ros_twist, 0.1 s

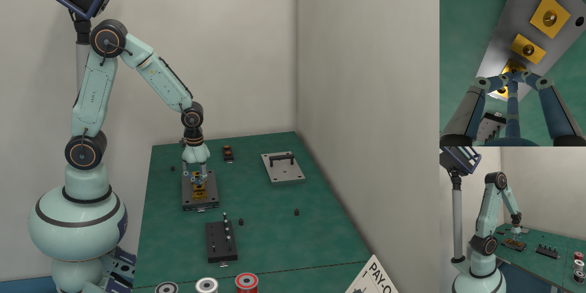R 320 6 62, -2 2 -100, 100 3 -2, 0, tips 0 -7 146, 8 5 146, -6 3 146. Base. Camera 369 -1341 817, 2 91 -42, 100 -6 -7

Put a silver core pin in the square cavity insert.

twist: {linear: {x: 0.000, y: 0.000, z: -0.027}, angular: {x: 0.00, y: 0.00, z: 0.00}}
gripper: {position: 0.000}
thumb: {thumb_x: 0.000, thumb_y: 0.000, thumb_z: 0.000}
index: {index_x: 0.000, index_y: 0.000, index_z: 0.000}
middle: {middle_x: 0.000, middle_y: 0.000, middle_z: 0.000}
cmd_vel: {linear: {x: 0.000, y: 0.000}, angular: {z: 0.00}}
